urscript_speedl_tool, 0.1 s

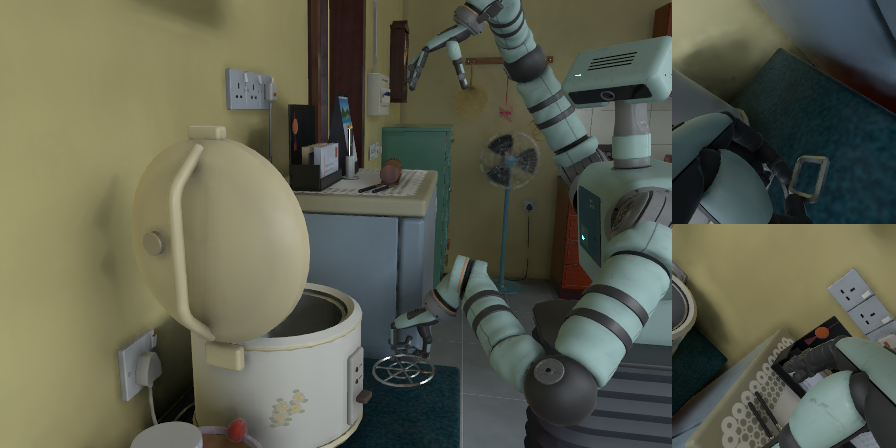R 198 -47 1081, 0 100 0, -97 0 22, 81, tips 13 -10 103, 18 89 104, 3 90 105. L 136 470 969, -6 100 2, 97 6 -22, 7, tips 14 -21 90, 16 -43 92, 5 -37 58. Camera 527, 0 21 98, 100 0 0

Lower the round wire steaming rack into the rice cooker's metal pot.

speedl(in_tool([0.000, 0.000, 0.000, 0.00, 0.00, 0.00]), a=5) # right
rq_move(0) # right
set_thumb([0.000, 0.000, 0.000]) # right
set_index([0.000, 0.000, 0.000]) # right
set_middle([0.000, 0.000, 0.000]) # right
speedl(in_tool([0.000, 0.000, 0.000, 0.00, 0.00, 0.00]), a=5) # left
rq_move(245) # left
set_thumb([0.000, 0.000, 0.000]) # left
set_index([0.000, 0.000, 0.000]) # left
set_middle([0.000, 0.000, 0.000]) # left
